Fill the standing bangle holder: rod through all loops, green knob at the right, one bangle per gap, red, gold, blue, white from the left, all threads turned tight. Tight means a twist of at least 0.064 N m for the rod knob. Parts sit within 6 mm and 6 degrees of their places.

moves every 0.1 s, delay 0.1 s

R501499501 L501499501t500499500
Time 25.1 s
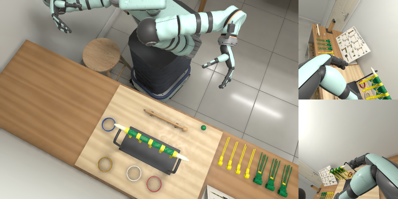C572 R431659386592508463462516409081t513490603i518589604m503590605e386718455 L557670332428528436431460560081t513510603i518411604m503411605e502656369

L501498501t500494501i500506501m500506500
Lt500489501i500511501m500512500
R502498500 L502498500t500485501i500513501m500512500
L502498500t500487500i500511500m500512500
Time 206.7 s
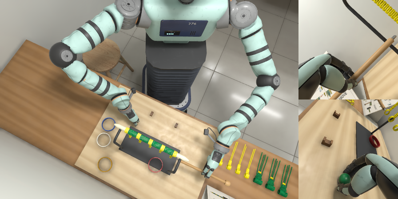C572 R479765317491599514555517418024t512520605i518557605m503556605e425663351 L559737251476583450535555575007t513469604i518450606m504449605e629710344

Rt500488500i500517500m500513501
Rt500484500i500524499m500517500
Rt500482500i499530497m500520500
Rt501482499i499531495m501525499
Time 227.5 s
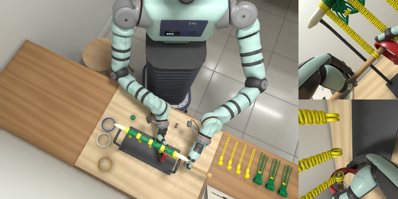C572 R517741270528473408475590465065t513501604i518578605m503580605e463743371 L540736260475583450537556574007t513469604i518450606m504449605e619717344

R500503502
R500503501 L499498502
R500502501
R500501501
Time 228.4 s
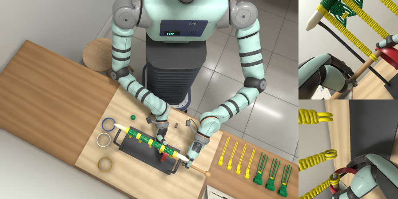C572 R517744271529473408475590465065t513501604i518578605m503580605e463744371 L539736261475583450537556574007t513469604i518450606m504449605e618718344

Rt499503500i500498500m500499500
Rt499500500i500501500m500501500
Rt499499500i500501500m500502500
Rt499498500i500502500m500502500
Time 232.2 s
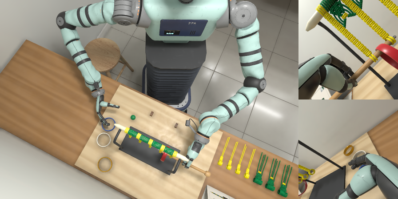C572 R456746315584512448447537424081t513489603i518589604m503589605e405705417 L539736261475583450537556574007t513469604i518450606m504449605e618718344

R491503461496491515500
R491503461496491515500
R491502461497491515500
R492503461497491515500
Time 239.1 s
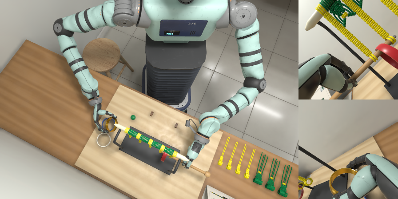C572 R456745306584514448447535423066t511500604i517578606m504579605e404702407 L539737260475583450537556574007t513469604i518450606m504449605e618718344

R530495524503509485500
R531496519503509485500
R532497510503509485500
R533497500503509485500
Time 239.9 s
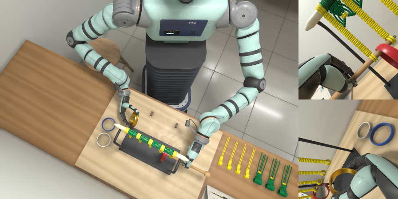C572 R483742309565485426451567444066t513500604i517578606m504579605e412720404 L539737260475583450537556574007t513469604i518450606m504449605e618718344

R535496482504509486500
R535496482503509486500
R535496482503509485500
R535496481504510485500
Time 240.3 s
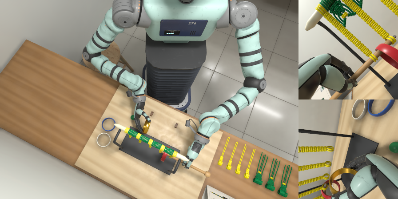C572 R495741302551477417459578453066t513500604i517578606m504579605e428735394 L539737260475583450537556574007t513469604i518450606m504449605e618718344

R532496483504509486500
R528497485503508488500
R522497489502506491500
R515497493502504494500
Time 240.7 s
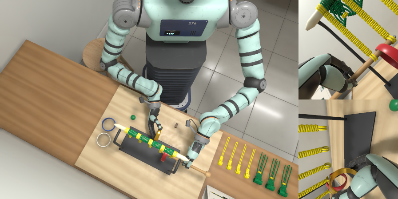C572 R510740292532472409472589463066t513500604i517578606m504579605e448745385 L539737260475583450537556574007t513469604i518450606m504449605e618718344

R508498497501502496500
R503498500
hold
hold
hold
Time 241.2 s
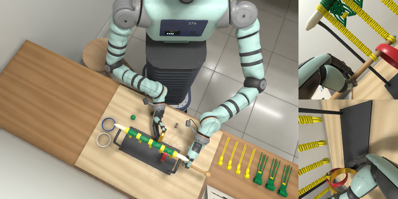C572 R513740291528472408475590465066t513500604i517578606m504579605e454746383 L539736261475583450537556574007t513469604i518450606m504449605e618718344

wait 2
R498499500
hold
R499499501
hold
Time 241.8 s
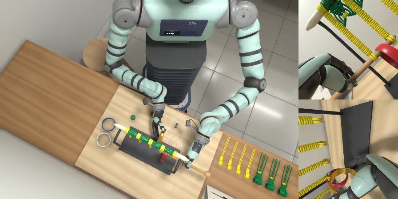C572 R513740291528472408475590465066t513500604i517578606m504579605e454746383 L539737260475583450537556574007t513469604i518450606m504449605e618718344

hold
R499498499
R498498496
R495498491
R492497486
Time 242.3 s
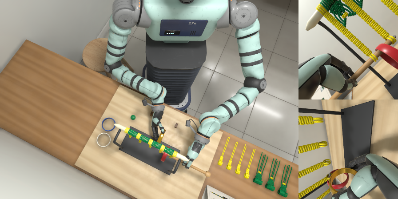C572 R512740289528472408475590465066t513500604i517578606m504579605e453746383 L539736261475583450537556574007t513469604i518450606m504449605e618718344

R490497481
R489498479 L499498502
R489499481 L497498503
R491500485 L495498504
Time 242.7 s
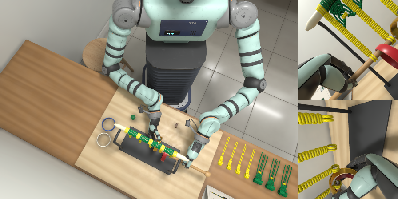C572 R508739281528472408475590465066t513500604i517578606m504579605e451743378 L539736261475583450537556574007t513469604i518450606m504449605e618718344

R495500491 L492498506e495500497
R498501496 L489498507
R499501499 L488498507
R500501501 L488498507
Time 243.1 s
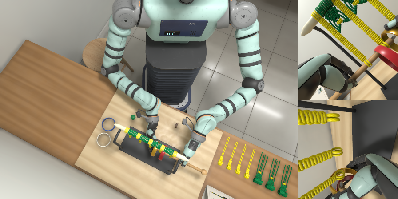C572 R506741276528472408475590465066t513500604i517578606m504579605e451742375 L535736263475583450537556574007t513469604i518450606m504449605e616719344

R500503502 L488498507
R500503501 L489498507
R500503501 L492498506
R500503501 L495498504
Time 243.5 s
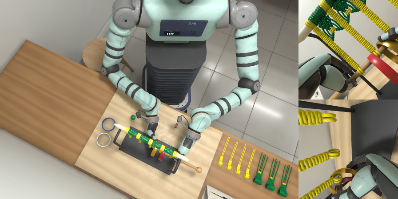C572 R506742276528472408475590465066t513500604i517578606m504579605e451742376 L530736265475583450537556574007t513469604i518450606m504449605e613720344

R501502501 L497498502
R501501501
hold
hold
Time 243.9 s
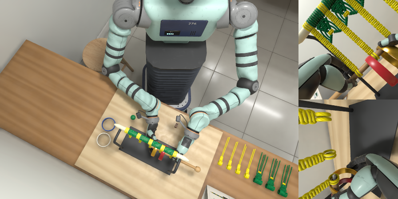C572 R506744276528472408475590465066t513500604i517578606m504579605e451743376 L529736266475583450537556574007t513469604i518450606m504449605e611721344

hold
Rt500506500i500496500m500498500 Lt501493498i500505499m500503499
Rt499500500i500499500m500499500 Lt501500500i500501500m500501500
Rt500499500i500501500m500501500 Lt500501500i500499500m500499500
Rt500499500i500502500m500502500 Lt500501500i500498500m500498500
Rt500498500i500502500m500503500 Lt500501500i500497500m500497500
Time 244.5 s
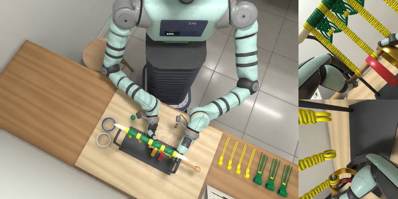C572 R506744276528472408475590465068t512499604i518578605m504580605e451743376 L529736266475583450537556574010t514471605i519449606m504449606e611721344

Rt500497500i500503500m500503500 Lt500502500i500497500m500497500
Rt500492499i500505500m500508500 Lt499509500i500491499m500492500
Rt501492499i500506499 Lt499514500i499485499m500487500
Ri500506499 Li499485498m500490500
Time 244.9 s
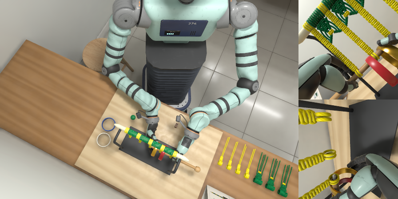C572 R506744276528472408475590465076t512495604i518583605m504585605e451743376 L529736266475583450537556574017t513474605i518445606m504444605e611721344

Rt500498500 Li499489498m500496499
hold
Lm499500500
R500499503 L502499500500500501500i500500501
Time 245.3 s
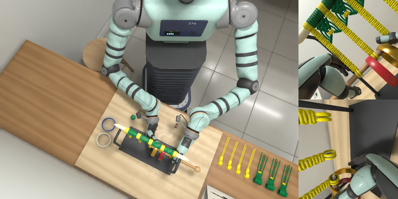C572 R506744276528472408475590465081t513489603i518589604m504589605e451743376 L529736266475583450537556574040t513485605i517430604m504436605e611721344

R501500506 L505499499501500502500i500502501
R503500511 L510498497501500504500i500505501
R505501518 L516498493501499507500i501505501
R506500525 L522499490502499509500
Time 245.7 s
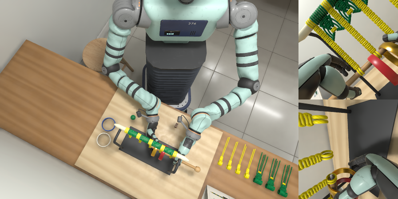C572 R506744279528472408475590465081t513489603i518589604m504589605e451744378 L531736265472583451535556575040t513486605i517431605m503435605e613721344

R505498531500501501500 L526499489503499511500i500502500
R501496533501500503500 L527499488504500512500
R495495530503500506500 L528499487503500513500i500501500
R488497524504500509500 L526499488503499512500
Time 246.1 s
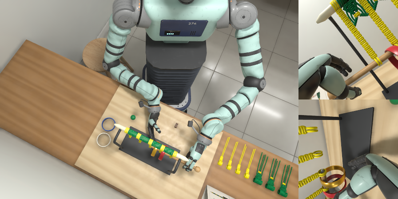C572 R508745289528473408474590466081t513489603i518589604m504589605e450747387 L540737260461580454526557578039t513486605i518435605m503435605e620720346

R482499516505499512500 L522499490503499510500
R478500510507499515500 L517499492502499508500
R476501508507499516500 L512499495501499505500
R475501507507499516500 L506499498501500503500
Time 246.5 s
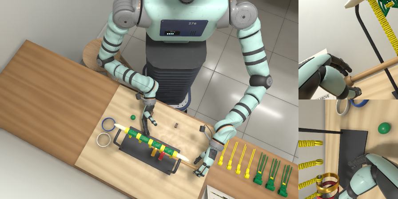C572 R501745299533487407457586473081t513489603i518589604m504589605e442744390 L551737255448574457515557581038t513486605i518435605m503435605e626718348

R475502506508499516500 L503498500
R476502506508500516500 L501498501
R476501507507500516500
R477501507507499516500
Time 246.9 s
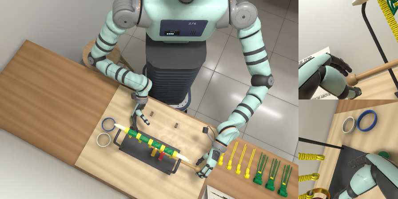C572 R490747301535507407438576482081t513489603i518589604m504589605e433738388 L552737254446573458514557581038t513486605i518435605m503435605e627717348

R477502506508499516500
R477502506508499516500
R477502506508500517500
R477502506508500517500e486482493
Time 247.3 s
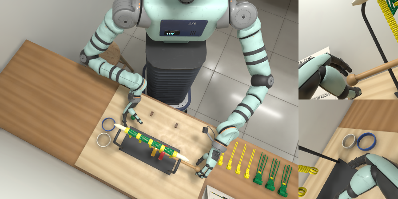C572 R479749304533526409421560488081t513489603i518589604m504589605e425731387 L552737254446573458514557581038t513486605i518435605m503435605e627717348

R477502506507499516500e486481494
R477501506507499516500
R477502507508499516500
R478502507508500516500
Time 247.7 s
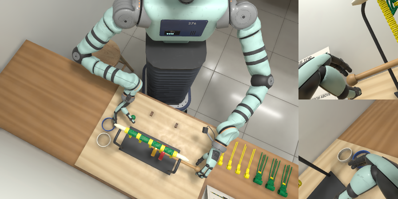C572 R470751306527541413410542492081t513489603i518589604m504589605e419723385 L552737254446573458514557581038t513486605i518435605m503435605e627717348

R478502506508500516500
R478502506508499516500
R478502506508499516500
R479502506507499515500
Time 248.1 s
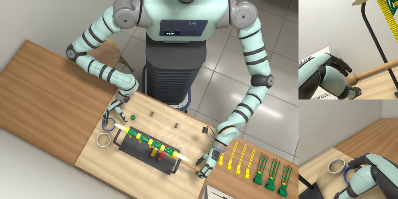C572 R458753309514558420402517495081t513489603i518589604m504589605e415717385 L552737254446573458514557581038t513486605i518435605m503435605e627717348

R482502506506500514500
R486501504505500511500
R491500503503500507500
R495500502502500504500
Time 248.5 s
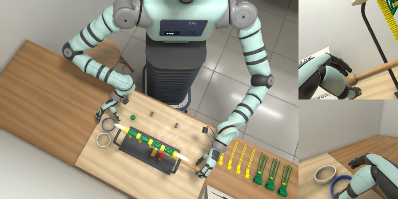C572 R449755311502567426400496495081t513489603i518589604m504589605e412712384 L552737254446573458514557581038t513486605i518435605m503435605e627717348

hold
R500498501
hold
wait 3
R502498501
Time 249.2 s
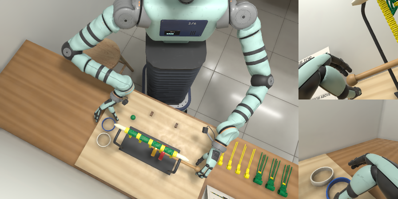C572 R448755312499569427400493494081t513489603i518589604m504589605e412712384 L552737254446573458514557581038t513486605i518435605m503435605e627717348

hold
hold
hold
R500501499 Lt500494500i500505500m500506500
R500505498 Lt500488500i500511500m500511500
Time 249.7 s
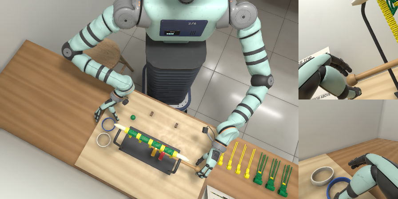C572 R448755312499569427400493494081t513489603i518589604m504589605e412712384 L552737254446573458514557581038t513486605i518435605m503435605e627717348

R500508496 Lt500488500i500512500m500512500
R500511495 L500498500t500495499i500503500m500502500
R500513495 Lt501490497i499506498m501503499
R500513496 Lt502483494i499509497m501504498
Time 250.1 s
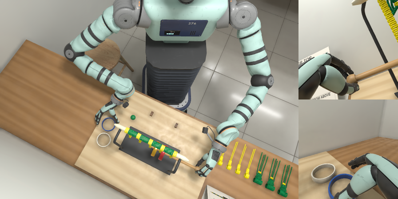C572 R448760309499569427400493495081t513489603i518589604m504589605e414714384 L552737254446573458514557581021t513477605i518444606m503444606e627717348

R500510499 Lt502483494i499511496m501506497
R500507501 Lt501483494i500512496m500507497
R500505501
R501503501e501500497 Lm500506498
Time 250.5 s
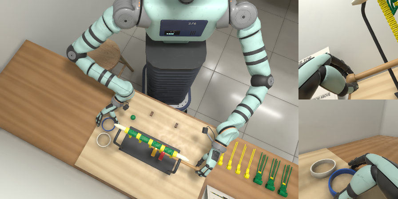C572 R448765308499569427400493494081t513489603i518589604m504589605e415717384 L552736254446573458514557581017t513475604i518445605m503445605e626717348

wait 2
Rm498500500 L500499501
hold
Rt500504502i500497501m498496501
Rt500510501i500492501m499491500
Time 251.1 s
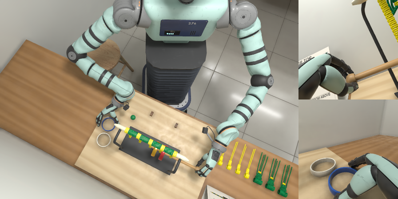C572 R448765309499569427400493494081t513489603i518589604m505590605e416717383 L552737254446573458514557581017t513475604i519445605m503445605e626717348

Rt500513501i500489501m499487500
Ri500493500
Rt500498501i500501500m499499501
Rt499500500i500497501m499501501
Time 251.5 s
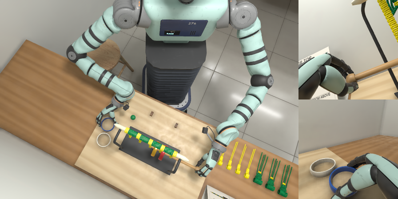C572 R448765309499569427400493494074t513496604i518582605m505584605e416717383 L552737254446573458514557581017t513475604i519445605m503445605e626717348

Rt499506501i500493501m499497501
Rt499510501i500492500m499496500
Ri500494500
R500497500m499495500
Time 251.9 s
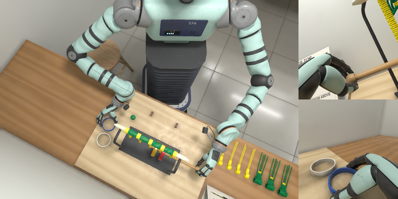C572 R448765309499569427400493494069t514498606i518578606m505583605e416717383 L552737254446573458514557581017t513475604i519445605m503445605e626717348

R500493500i500494501
R501487502i500492500
R502481505499500499500t500508500
R505479506498500497500
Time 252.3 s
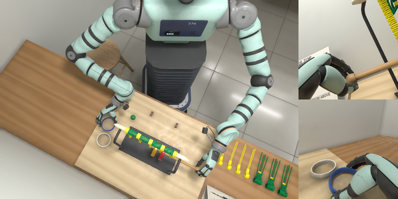C572 R448764309499569427400493494067t513500606i518578606m504580605e415716383 L552737254446573458514557581017t513475604i519445605m503445605e626717348

R508480505497500494500t501510501i499493501m500498500
R512483502496500490500t501510501i499492501m500497500
R516488499494501487500
R519491497493501486500
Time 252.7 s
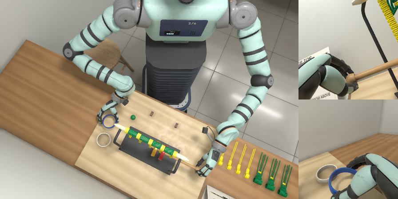C572 R451755310506565425400502495066t513500605i518578606m504580605e413713384 L552737254446573458514557581017t513475604i519445605m503445605e626717348

R520492496492501485500
R520493496492501483500 Lt502484495
R521494495492500483500
R521494495492500484500
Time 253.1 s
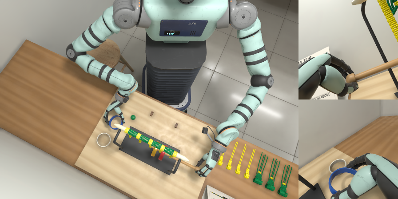C572 R460751308518554418403525495066t513500605i518577606m504579605e415718385 L552737254446573458514557581017t513475604i519445605m503445605e626717348

R521493496492500484500
R521493496493501484500
R521494495493501484500e510513501
R521494495492500484500e510513503
